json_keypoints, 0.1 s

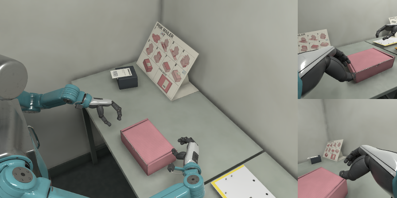R 638 -201 155, -5 85 -53, 89 28 37, 30, tips 15 24 125, 21 69 126, 4 70 125. L 482 77 133, 20 -56 -81, -98 -6 -20, 35, tips 15 -22 125, 21 -72 126, 4 -72 125. Base. Camera 180 -758 1037, 37 65 -66, 87 -50 0
{"right": {"points": [643.4, -302.8, 218.6, 615.4, -208.1, 145.9, 659.9, -194.0, 164.5], "thumb": [15.5, 24.2, 124.5], "index": [21.2, 69.4, 125.7], "middle": [4.0, 69.6, 125.2]}, "left": {"points": [458.1, 143.6, 229.7, 455.0, 75.4, 127.3, 508.6, 78.7, 138.1], "thumb": [15.0, -21.9, 124.6], "index": [21.3, -71.7, 125.6], "middle": [3.9, -71.7, 125.3]}, "base": [0.0, 0.0, 0.000]}

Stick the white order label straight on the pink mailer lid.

{"right": {"points": [642.8, -294.0, 215.6, 614.8, -199.2, 143.1, 659.5, -185.1, 161.9], "thumb": [15.5, 24.9, 124.4], "index": [20.8, 69.2, 125.3], "middle": [4.1, 69.2, 125.3]}, "left": {"points": [451.2, 170.0, 227.4, 466.4, 109.0, 122.1, 513.6, 111.9, 139.3], "thumb": [14.9, -23.3, 124.6], "index": [21.3, -68.9, 125.6], "middle": [3.9, -69.2, 125.3]}}
